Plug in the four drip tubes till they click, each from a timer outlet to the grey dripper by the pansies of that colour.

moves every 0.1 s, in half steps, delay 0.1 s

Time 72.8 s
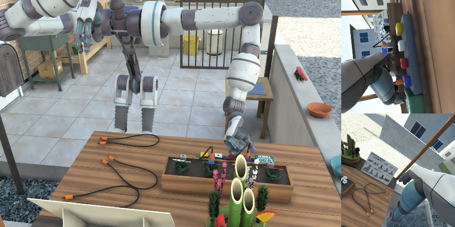C530 R427589549500600500481500402119t521486652i530630654m506630655e327580593 L582706529554550432574511566045t522486652i521397653m508446593e600587642

L431430556509502541500t498500500
L420426559512502545500t500501500
L417432557514502546500t498500500
L411438547516502547500t499500500
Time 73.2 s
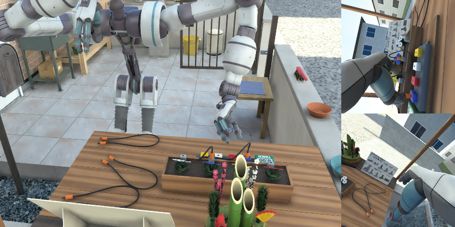C530 R426588549500600500481500402119t521486652i530630654m506630655e328581593 L566692542536568436570527567045t521487652i521397653m508446593e594564642

L407442538517504548500
L402446531517506548500
L396450524520506547500
L392458519524508545500
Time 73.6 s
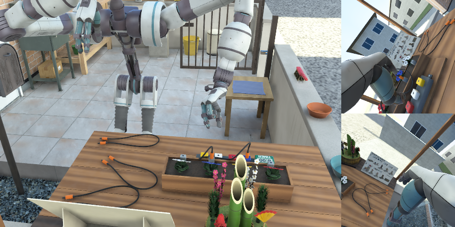C530 R427588549500600500481500402119t521486652i530630654m506630655e328581593 L545681551508583445560540569045t520487652i521397653m508446593e591551649

L389462513525510543500
L385468506524510540500
L385474502525512538500
L382482496526514537500
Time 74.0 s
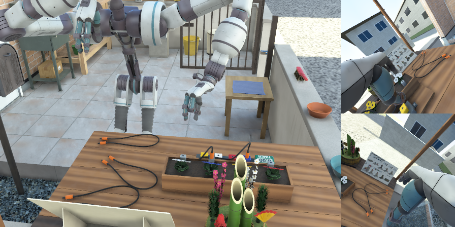C530 R427588549500600500481500402119t521486652i530630654m506630655e328581593 L520673554479590462552544573045t520487652i521397653m508446593e592552654

L384488492526514532500
L393496488525512525500
L403500486522512519500e534642484
L409504487521512516500e530658487
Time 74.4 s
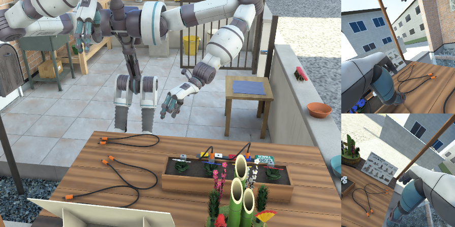C530 R427588549500600500481500402119t521486652i530630654m506630655e328581593 L496671554459589482551539577045t520487652i521397653m508446593e599570652

L414506488518510512500
L418508488518510509500
L422512485516508509500e486672467
L423518483515508506500e472664460
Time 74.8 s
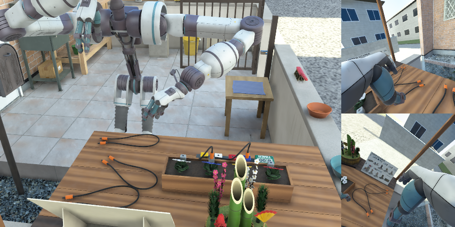C530 R427588549500600500481500402119t521486652i530630654m506630655e328581593 L477673552451587499554532578045t520487652i521397653m508446593e603605647

L423522483515508501500e458646448
L421526482516508500500
L413536480517508498500
L405548478517508493500
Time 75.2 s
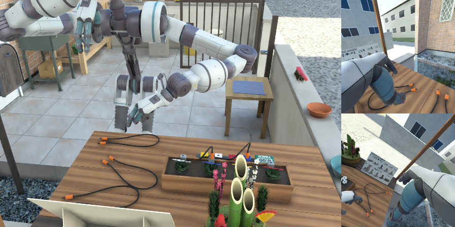C530 R427588549500600500481500402119t521486652i530630654m506630655e328581593 L461678549450586512558523578045t520487652i521397653m508446593e594638636

L400562478514506487500
L402572479511502483500
L412584482506498480500
L423592486501494478500
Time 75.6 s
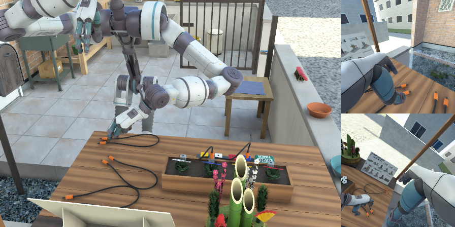C530 R427588549500600500481500402119t521486652i530630654m506630655e328580593 L440692545459588524563508578045t520487652i521397653m508446593e574661620

L439592492496492478500
L454586496494490481500
L470568500491490486500
L483550502491494491500
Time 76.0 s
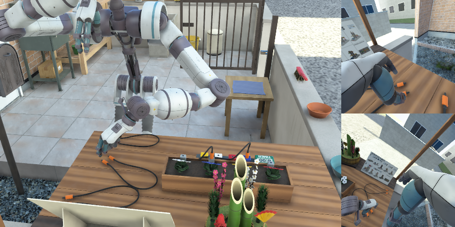C530 R427588549500600500481500402119t521486652i530630654m506630655e328580593 L428712544471594520559500581045t520487652i521397653m508446593e558674612

L493528501496496495500
L497512501
hold
L502502501498500499500
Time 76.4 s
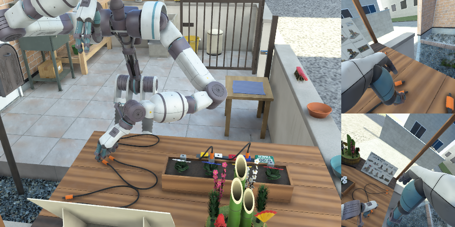C530 R427588549500600500481500402119t521486652i530630654m506630655e328581593 L426717544473595517557501582045t520487652i521397653m508446593e555678613

Le504494497
hold
L501498498
hold
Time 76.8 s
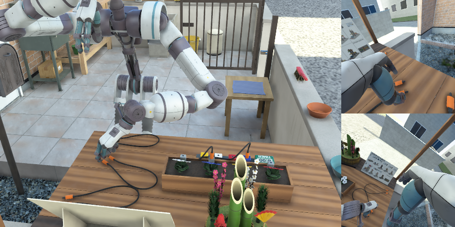C530 R427588549500600500481500402119t521486652i530630654m506630655e328581593 L426717544474595517557501582045t520487652i521397653m508446593e555677613

L498502492
L493504483500502500500
L492506477
L491506475500502500500
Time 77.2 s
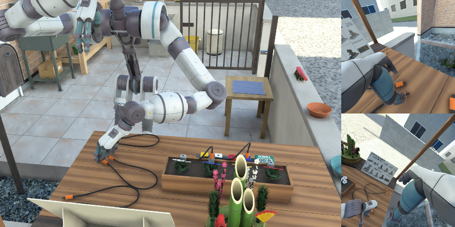C530 R427588549500600500481500402119t521486652i530630654m506630655e328581593 L425717541474595517557501582045t520487652i521397653m508446593e554678612

L489508474500502500500
L489508474500502500500
L492512477500502500500
L496514482
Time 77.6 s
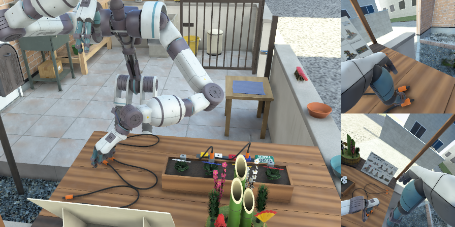C530 R427588549500600500481500402119t521486652i530630654m506630655e328581593 L423719536474595518559501581045t520487652i521397653m508446593e550678609

L499518493
L503520504
L510514515
L515504522
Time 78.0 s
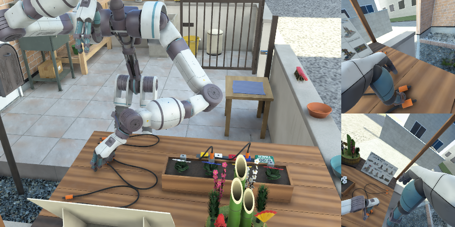C530 R427588549500600500481500402119t521486652i530630654m506630655e328581593 L423723535474595518559501581045t520487652i521397653m508446593e549679609

L516500525
L516502525
L514500521
L511500517
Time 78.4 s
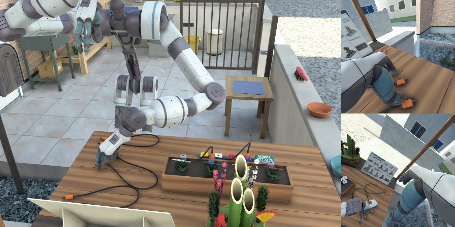C530 R427588549500600500481500402119t521486652i530630654m506630655e328581593 L427723540474595517559501581045t520487652i521397653m508446593e553679612

L506500510
hold
hold
Lt502500499i501502497
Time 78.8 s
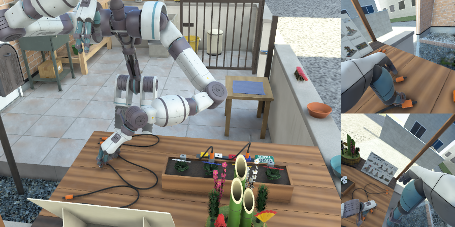C530 R427588549500600500481500402119t521486652i530630654m506630655e328581593 L428723542474595517559501581045t520487652i521397653m508446593e555678614

L499500497t502496494i501505491
L497500496t503492487i503507487
L496500495t503491484i503508487
L496502495t501491488i502509492
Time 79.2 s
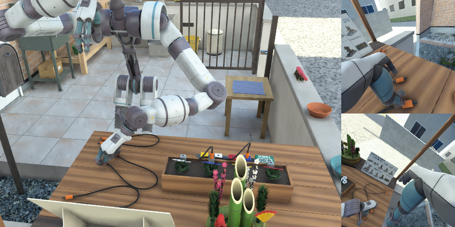C530 R427588549500600500481500402119t521486652i530630654m506630655e328581593 L427723541474595517559501581034t523480642i524405641m508446593e555679614

L496500495t500491494i501509496
L496500495t500498498i500502499
L496500495i500503500
L496502495t500501500
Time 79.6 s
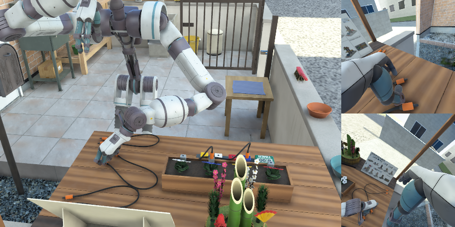C530 R427588549500600500481500402119t521486652i530630654m506630655e328581593 L427723540474595518559501581022t524472633i525413635m508446593e554679613

L496504498t500497500i500502500
L498508499t500499500
L500510500t501496499i501504498m500500498
L500510500t500498500i500501500m501500500
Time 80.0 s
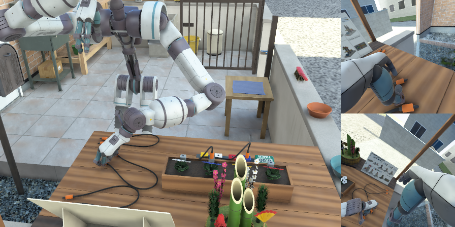C530 R427588549500600500481500402119t521486652i530630654m506630655e328581593 L426725540474595518559501581020t524471633i525415635m508446593e553679613

L500510500i500501500
L500510500t500499501i500498501m500500501
L500510500
L500510500
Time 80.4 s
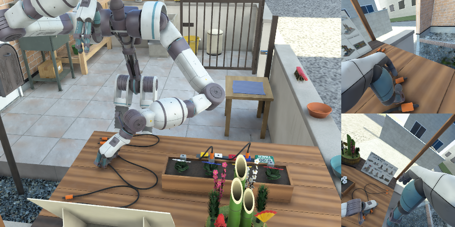C530 R427588549500600500481500402119t521486652i530630654m506630655e328581593 L426727540474595518559501581017t524469633i526416635m509446593e552680613

L500510500
L500510500
L500510500
L500500500
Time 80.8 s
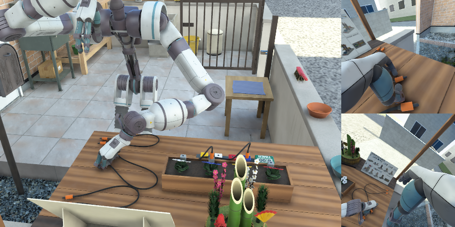C530 R427588549500600500481500402119t521486652i530630654m506630655e328581593 L426729540474595517559501581017t525468633i526416635m508446593e552681614

hold
hold
hold
hold
Lt499501500
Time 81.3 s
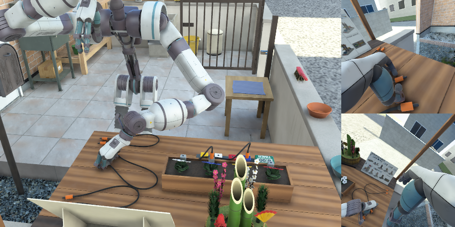C530 R427588549500600500481500402119t521486652i530630654m506630655e328581593 L426729540474595518559501581017t525468633i526416635m508446593e552681614

Lt499499500i500501500
L500502500t500495500i500504500
L500506500t500495500i500505500
Li500505500
Li501505500
Lt500498500i501505500
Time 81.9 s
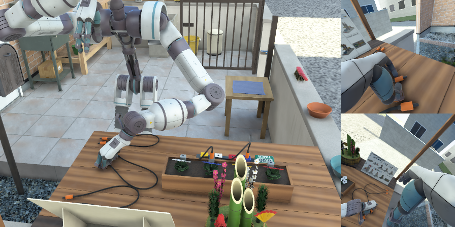C530 R427588549500600500481500402119t521486652i530630654m506630655e328581593 L426729540474595517559501581011t525464633i526420635m508446593e552681614

Lt500498500i501505500
Lt499497500i500505500
Li500505500
Lt499497501i500505500
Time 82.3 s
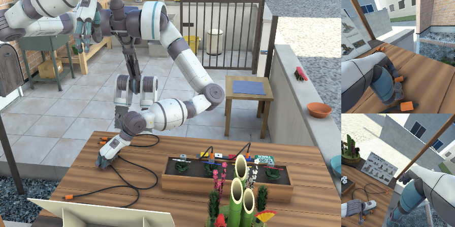C530 R427588549500600500481500402119t521486652i530630654m506630655e328581593 L426729540474595518559501581006t525462633i527427635m508446593e552681614

Lt499496501i500502500
Lt500497499i500503498m500500499
Lt501493497i502507496m500500496
Lt501489495i502511493
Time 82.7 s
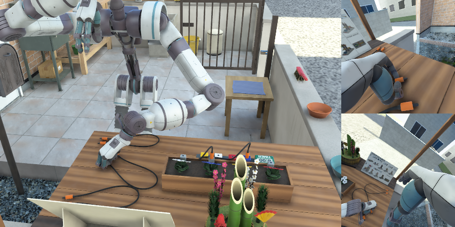C530 R427588549500600500481500402119t521486652i530630654m506630655e328581593 L426729540474595517559501581002t524460633i527429636m508446592e552681614

Lm500500496
Lt501488496i502512495m500500496
Lm500500496
L500502500m500500496
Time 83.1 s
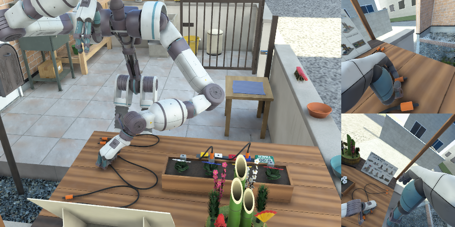C530 R427588549500600500481500402119t521486652i530630654m506630655e328581593 L426729540474595517559501581000t524459632i527431635m509446587e552681614

L504484500495502497500m500500496
L510458499487504495500
L523424494478506495500t501491496i502509495m500500496
L542406493472508494500t501495498i501505497
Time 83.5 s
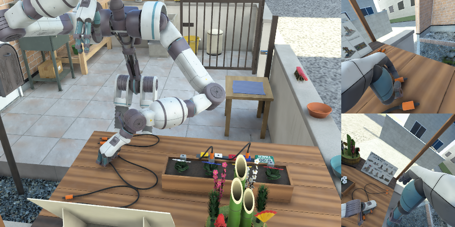C530 R427588549500600500481500402119t521486652i530630654m506630655e328581593 L427725539476596513560504580000t524459633i527431636m509446582e554680614

L564404491469508490500m500499498
L579412488470506488500t501493497i501507496
L590424485473506490500t501492496i501508495
L595434483475506491500t501490496i502509495
